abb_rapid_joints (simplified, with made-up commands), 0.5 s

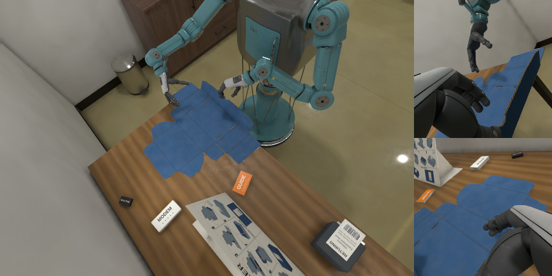R joints 47 25 -24 70 79 -81 16, 536 -146 118, -49 65 -58, 87 36 -32, 96, tips 15 -12 123, 21 106 124, 4 106 125. L joints 19 26 -50 135 6 -70 26, 378 21 105, 23 -18 -96, -77 57 -29, 35, tips 15 -22 124, 21 -72 126, 4 -72 126. Torso joints 303. Base. Camera 821 547 960, -21 -43 -88, -74 66 -14
T_ROB_R: MoveAbsJ [47.4,25.4,-23.8,69.9,79.5,-81.4,15.8], v10, fine, tool0;
T_ROB_R: g_MoveTo 96.0;
T_ROB_R: Set_thumb [15.4,-11.8,123.1];
T_ROB_R: Set_index [21.2,106.0,124.1];
T_ROB_R: Set_middle [4.0,106.3,125.4];
T_ROB_L: MoveAbsJ [19.1,26.1,-49.6,134.6,6.0,-69.9,26.3], v10, fine, tool0;
T_ROB_L: g_MoveTo 35.3;
T_ROB_L: Set_thumb [15.0,-21.6,124.3];
T_ROB_L: Set_index [20.9,-71.8,125.7];
T_ROB_L: Set_middle [4.1,-72.0,125.5];
Set_torso [302.6];
Set_base [0.0,0.0,0.0];

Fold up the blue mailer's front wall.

T_ROB_R: MoveAbsJ [46.9,25.7,-20.8,65.0,78.9,-79.2,31.3], v80, fine, tool0;
T_ROB_R: Set_thumb [15.5,-12.1,122.9];
T_ROB_R: Set_index [21.2,105.6,124.3];
T_ROB_R: Set_middle [4.1,105.9,125.3];
T_ROB_L: MoveAbsJ [22.2,19.4,-50.8,132.4,3.8,-80.5,27.8], v60, fine, tool0;
T_ROB_L: g_MoveTo 35.6;
T_ROB_L: Set_thumb [14.6,-21.1,124.6];
T_ROB_L: Set_index [20.9,-72.0,125.7];
T_ROB_L: Set_middle [4.1,-72.2,125.6];
Set_base [-0.1,0.0,0.0];
